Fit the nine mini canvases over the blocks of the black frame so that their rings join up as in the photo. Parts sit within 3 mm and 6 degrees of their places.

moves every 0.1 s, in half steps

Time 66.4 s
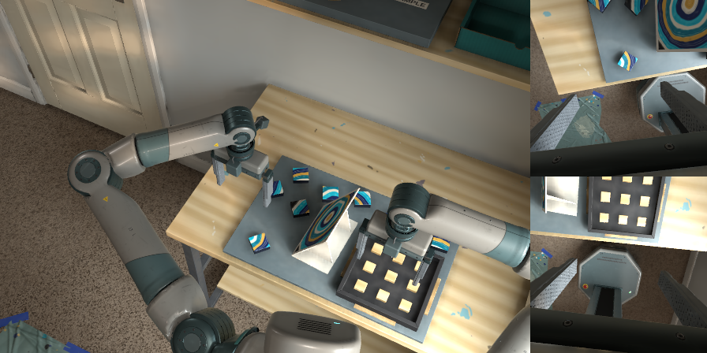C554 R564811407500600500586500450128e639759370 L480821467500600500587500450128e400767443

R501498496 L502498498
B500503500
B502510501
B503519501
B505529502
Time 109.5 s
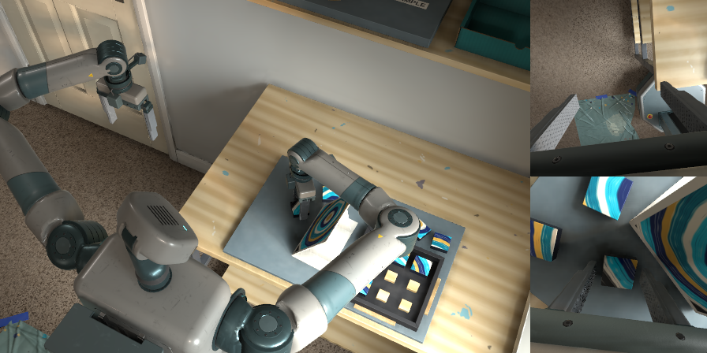C554 R520886497500600500520500402069e572810430 L401821523500600500589500454128e322768495

R500510497e496504502
R500504497500500500495e497496503
R501500498
R501500498501500498495
hold
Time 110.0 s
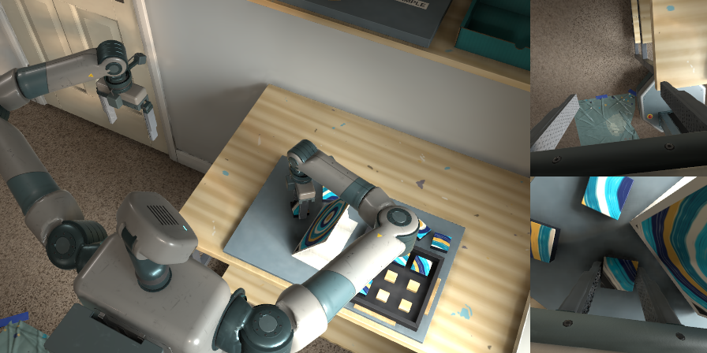C554 R520888497500600500520500402054e572810430 L401821523500600500589500454128e322767495

R500498497502500501495
hold
R501498496500500500495
hold
R501496498500500500495
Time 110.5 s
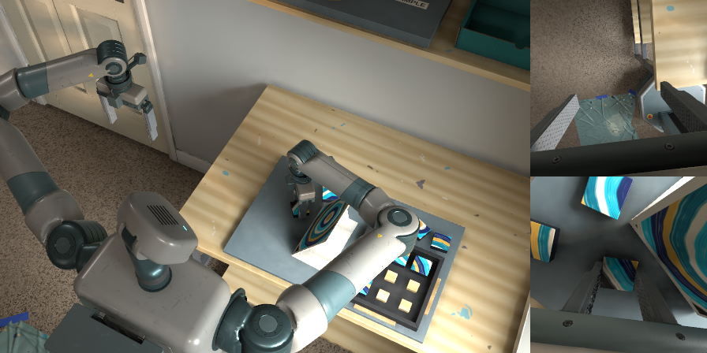C554 R520888497500600500520500402050e572810430 L401821523500600500589500454128e322767495

R501488498
R501476498
R500460497
R501446496
R506428489500492500500
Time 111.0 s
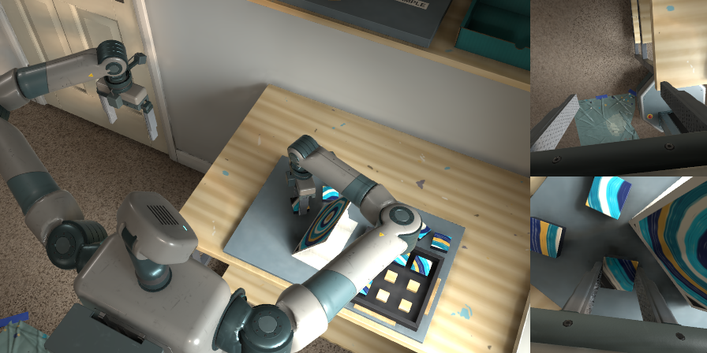C554 R520881497500600500520500402050e573807430 L401821523500600500589500454128e322767495

R513414480500484500500
R521400471500474500500
R528392458500464500500e531438468
R536386449500454500500e535432459 Le503500503
R542386441498446499500
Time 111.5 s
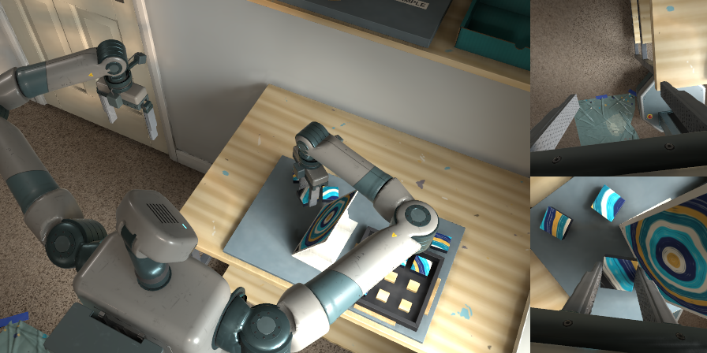C554 R525859489500600501543501410050e579795424 L401821523500600500589500454128e322767495

R549392432498440499500
R556394427497434500500
R565406419497428500500
R571420411497424500500
R576442405498420499500
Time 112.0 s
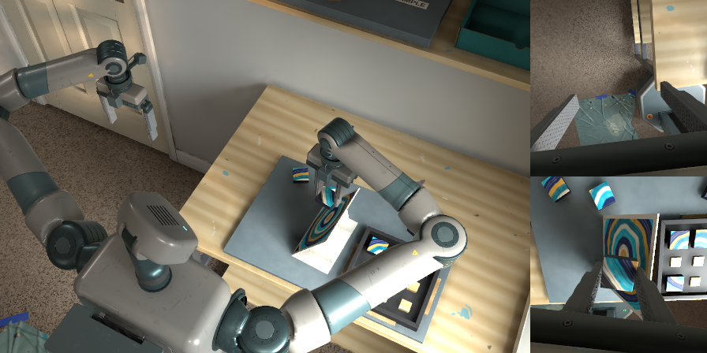C554 R537840475500600500579500438050e589785408 L401821523500600500589500454128e322768495

R582462401500416500500
R587488398500414500500e545508383
R591508396500414500500e540518376
R592530395498412499500e537528368
R591548396498412499500e530536363
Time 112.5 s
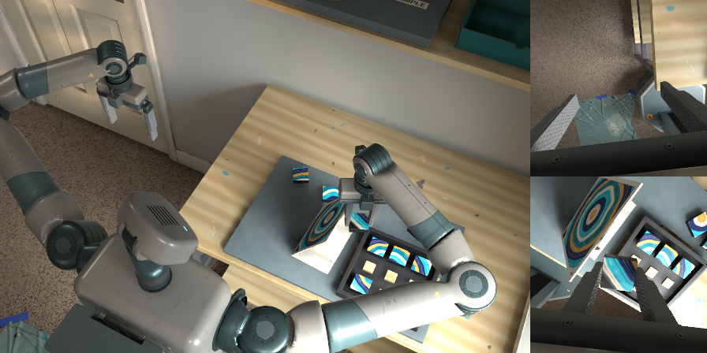C554 R557839452500600501600500504050e599786382 L401821523500600500589500454128e322767495

R590566398498414499500e521538365
R587578398498416499500
R583588403500420500500
R579592407501424498500
R576594415501430498500
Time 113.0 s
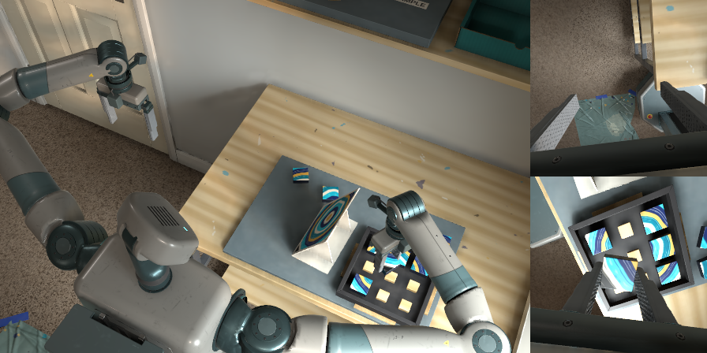C554 R576857431499600500580500560050e601795352 L401821523500600500589500454128e322767495

R571594421500434497500
R562588429498442499500
R554580439498450499500
R544568451501460498500
R534552461501468498500
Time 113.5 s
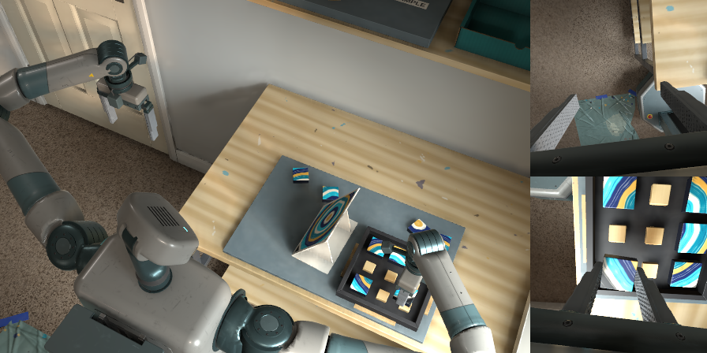C554 R587874418500600500554501584050e599798335 L401821523500600500589500454128e322767495

R520532475
hold
hold
hold
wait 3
R496498502
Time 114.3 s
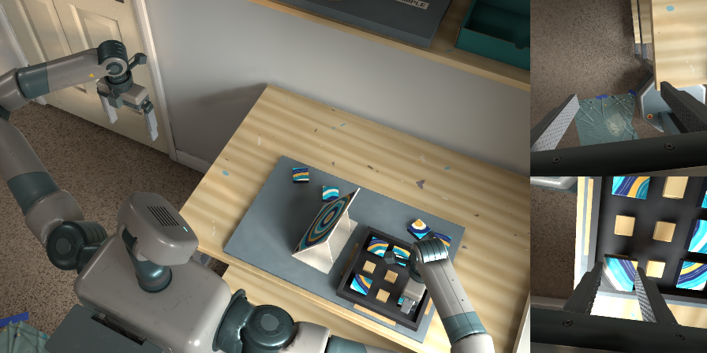C554 R590878415500600500547500588050e598798331 L401821523500600500589500454128e322767495

hold
R497498500500498500500
hold
hold
R498498499
hold
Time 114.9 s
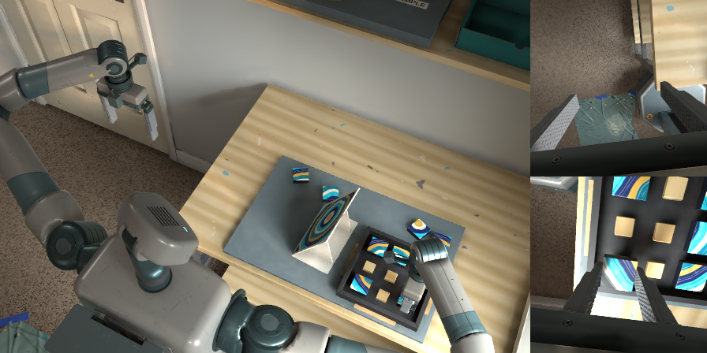C554 R590878416500600500546500589050e598799332 L401821523500600500589500454128e322767495

R498504499
R497518500
R497526500
R497528500
R498524499
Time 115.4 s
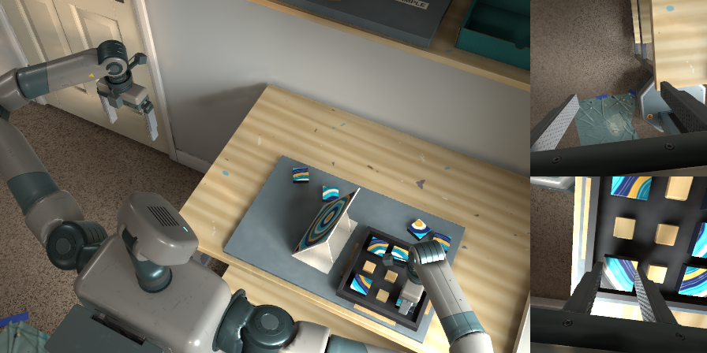C554 R589882416500600500546500589050e598800333 L401821523500600500589500454128e322767495

R498520499
R500514497
R498510499
R498506499
R498504499
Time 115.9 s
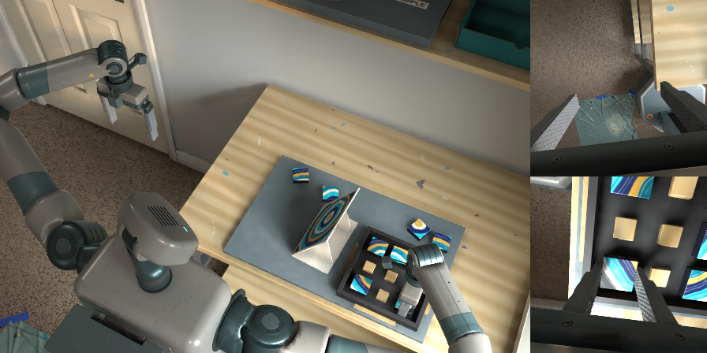C554 R589885416500600500546500589050e598801333 L401821523500600500589500454128e322767495

R500502497500500500510
R500500497500500500505
hold
R498498499
R498492499
R498484499
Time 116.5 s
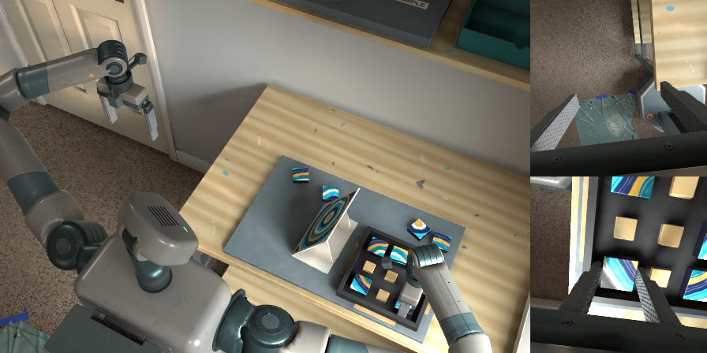C554 R589885416500600500546500589055e598801333 L401821523500600500589500454128e322767495

R498470499
R498458499
R504452508
R515456523
R529466544500498500500e511494544
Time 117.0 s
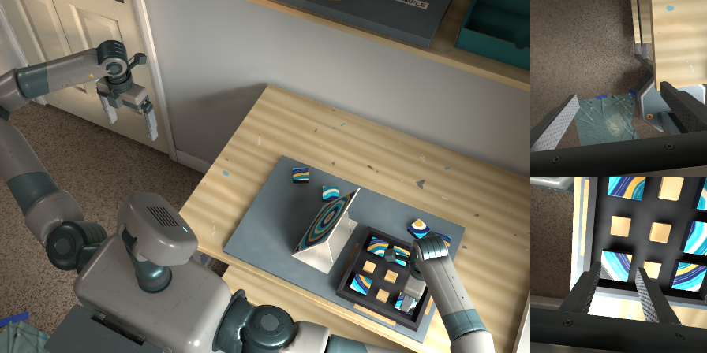C554 R590878417500600500546500589055e598799333 L401821523500600500589500454128e322767495

R542474562
R553484578500496500508
R560492589500496500500
R565498598501494498500
R570502605
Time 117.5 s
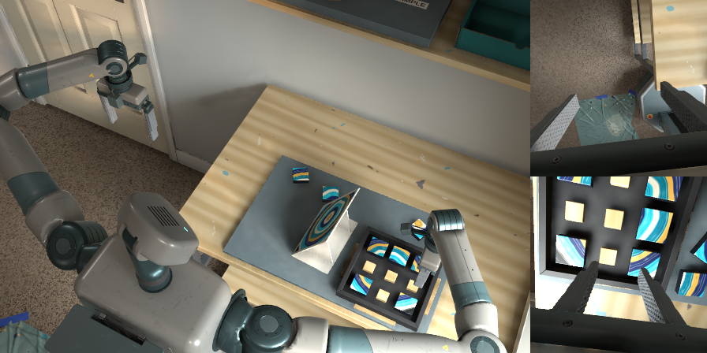C554 R603875436499600500543500590063e601800349 L401821523500600500589500454128e322767495

R571506606501494498500e501512614
R570510605e497510616
R566514599501496498500e491510616
R561516590500496497500e486512610
R554514579e482510599
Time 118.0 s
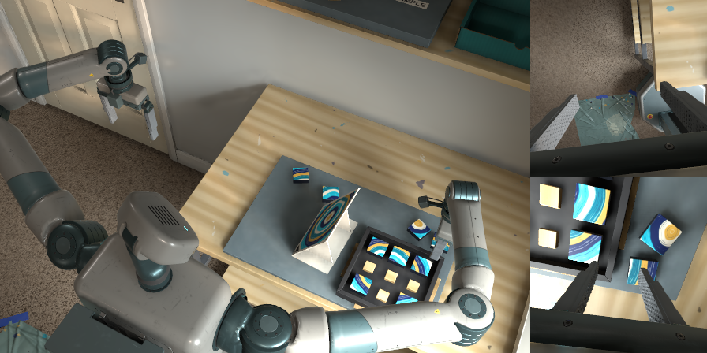C554 R616877456499600500541501591063e600802373 L401821523500600500589500454128e322767495

R544514563501496496500
R531510545
R517506524
hold
hold
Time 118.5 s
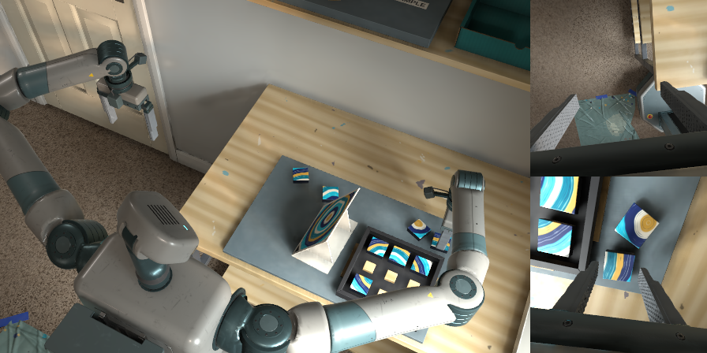C554 R623879466500600500539500592063e598804384 L401821523500600500589500454128e322767495

hold
hold
R500512497
R500526497502498501500
R500536497
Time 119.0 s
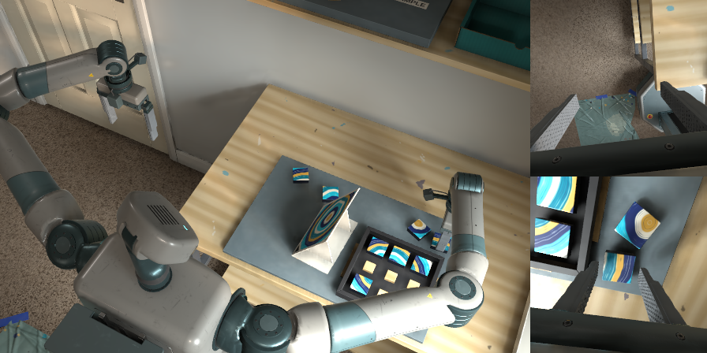C554 R623882466500600500539500592063e598805384 L401821523500600500589500454128e322767495

R498534499
R498528499500500500500
R498518499500500500495
R498510499
hold
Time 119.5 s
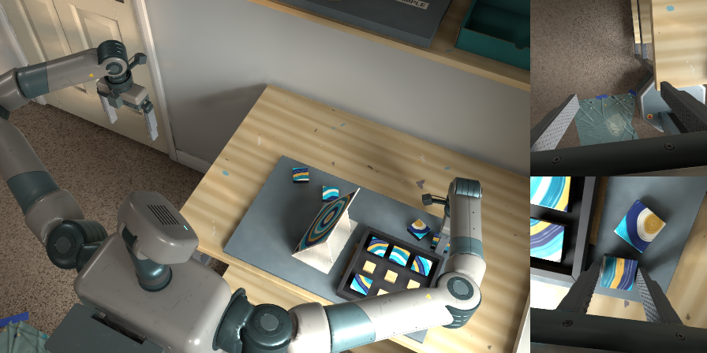C554 R623887466500600500538500592058e597807385 L401821523500600500589500454128e322767495

R498502499
R500500497500500500495
hold
R498498499500500500495
hold
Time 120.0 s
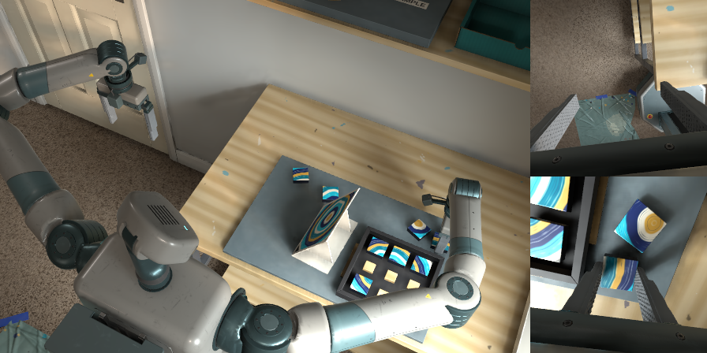C554 R623888466500600500538500592050e597808385 L401821523500600500589500454128e322767495

R498498499500500500495
hold
R500496497
R500486497
R500474497
R498458499
R497448497500504500500
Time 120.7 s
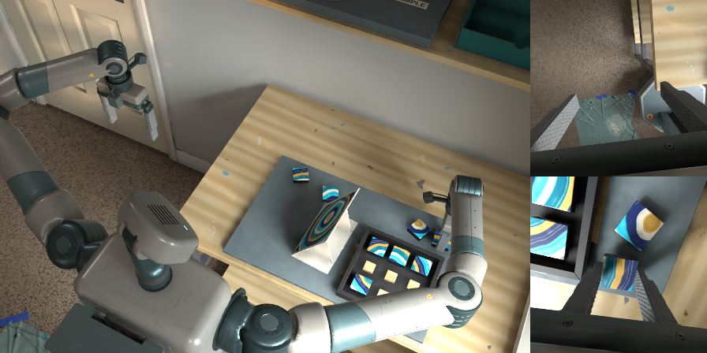C554 R623883465500600500538500592050e597806384 L401821523500600500589500454128e322767495

R490446487500516500500
R482452475500532500500
R470462458500552500500e512482453
R463470447500568500500e512486443
R455480438500582500500e511490435
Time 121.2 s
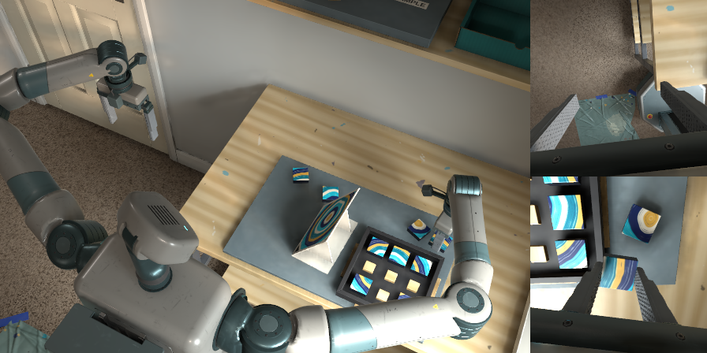C554 R619875460500600500561499579050e599802376 L401821523500600500589500454128e322767495

R448488430499592502500e509494431
R445496425500598503500e508498427
R442500422500602503500e506494425
R443504424500602503500e502500427
R445508425499600502500e500500436
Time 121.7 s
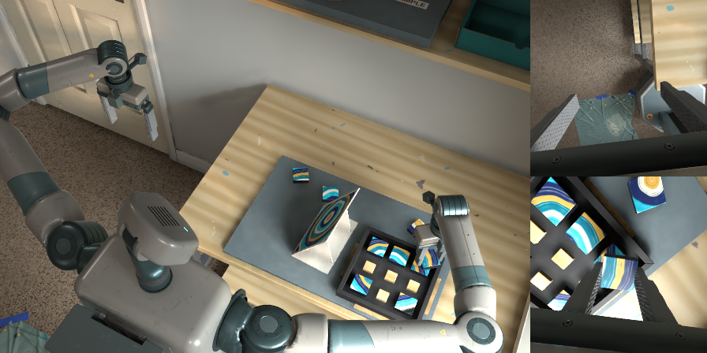C554 R608874445501600501598499519050e601801359 L401821523500600500589500454128e322768495

R449510429499594502500e498502439
R452514436499584502500e497500449
R459512446500572503500
R467512458500556503500
R480508474499536502500
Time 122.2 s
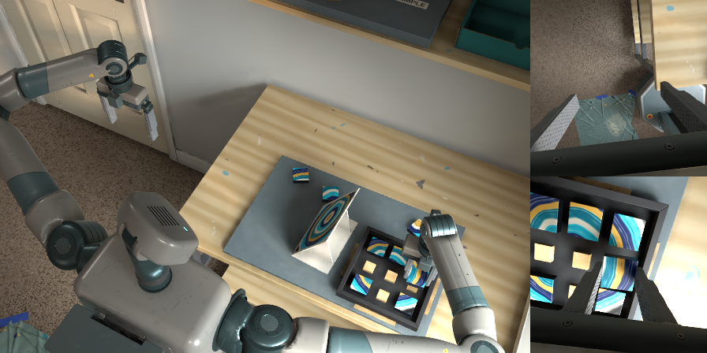C554 R598877432500600500592500461050e600801347 L401821523500600500589500454128e322767495

hold
hold
hold
hold
hold
R500510497
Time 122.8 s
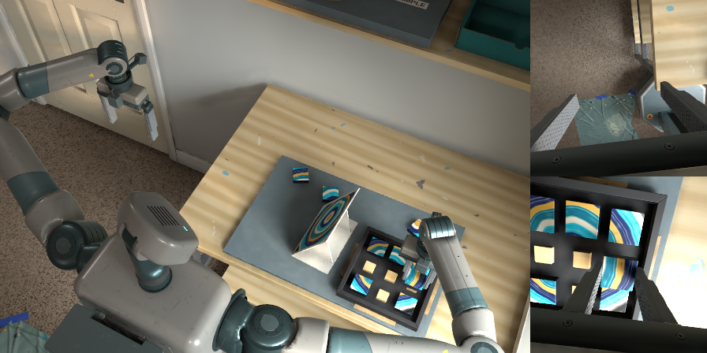C554 R597878430500600500589500454050e600801346 L401821523500600500589500454128e322767495

R500522497
R498528496
R500526497503500500500
R500522497
R500518497
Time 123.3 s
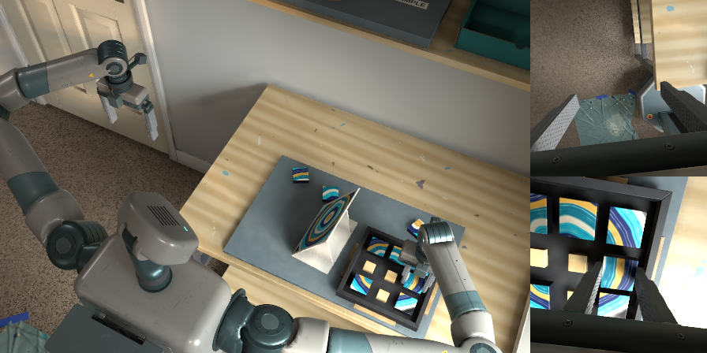C554 R597883430500600500589500454050e600802346 L401821523500600500589500454128e322767495

R498512499
R498510499
hold
R498502499498500499510
R498500499500500500505
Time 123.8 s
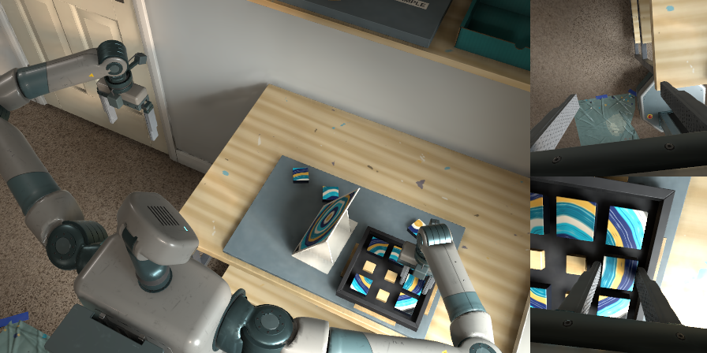C554 R597885430500600500589500454057e600803346 L401821523500600500589500454128e322767495

hold
R500498497500500500500
R500496497
R500488497
R498478499
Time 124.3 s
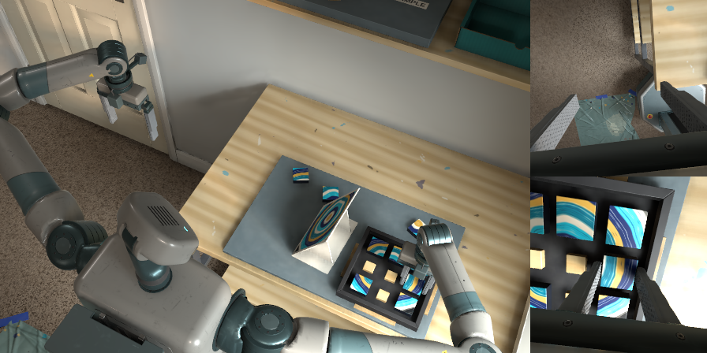C554 R597885430500600500589500454055e600803346 L401821523500600500589500454128e322767495

R498464499
R499454502
R503454518500506500500
R509460540500510500500
R514474565500516500500
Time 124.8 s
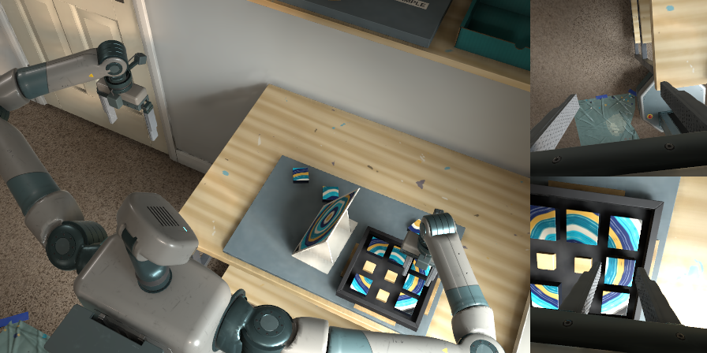C554 R598876434500600500587500451055e601801348 L401821523500600500589500454128e322767495

R519484582500520500514e504504588
R522492597500526500500e501506601
R525498607500528500500e496506610
R526504611501530498500e491510616
R528508612501530498500
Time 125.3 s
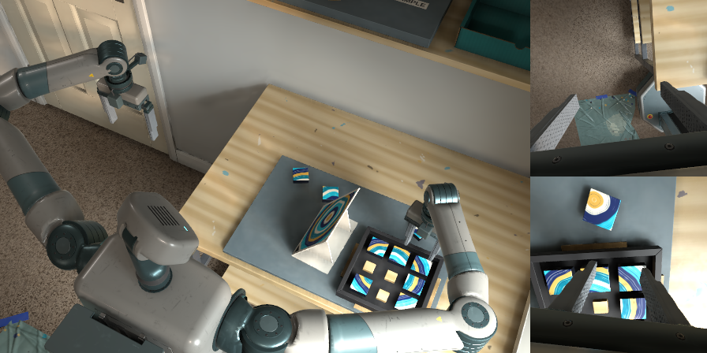C554 R603876456499600500576500435069e601803368 L401821523500600500589500454128e322767495

R526512608501528498500
R524512601501526498500
R519512585501522498500
R516512567501518498500
R510508539
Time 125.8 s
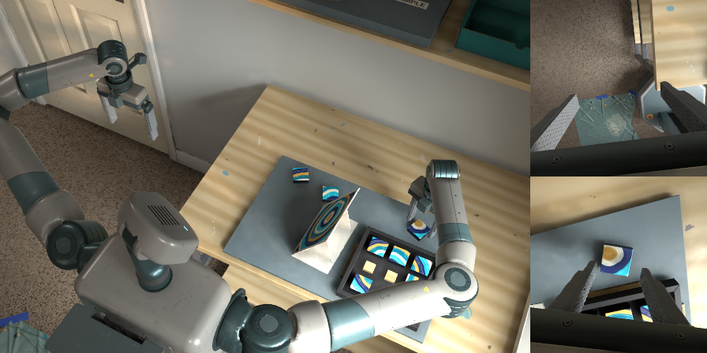C554 R608879475499600500563500423069e596805390 L401821523500600500589500454128e322767495

hold
hold
hold
hold
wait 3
R501498498
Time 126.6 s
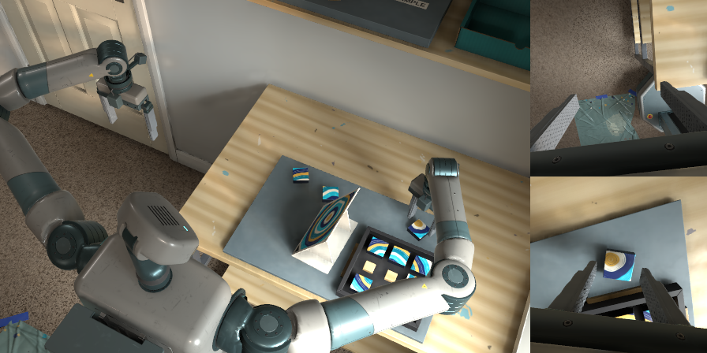C554 R608879476500600500563500422069e595806392 L401821523500600500589500454128e322768495

hold
hold
hold
R498514499
R498528499
R500538497
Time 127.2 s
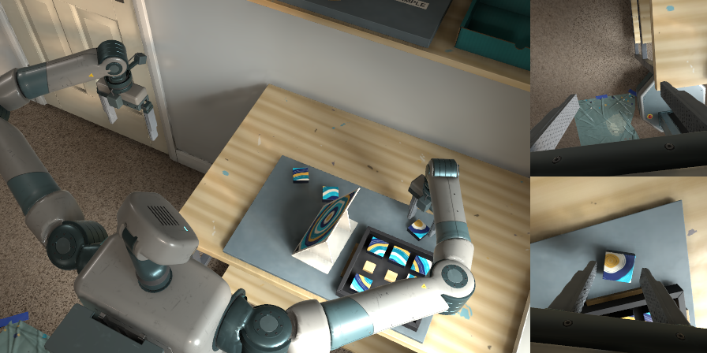C554 R609881477500600500563500422069e595807392 L401821523500600500589500454128e322768495

R500536497
R500528497
R498520499
hold
hold
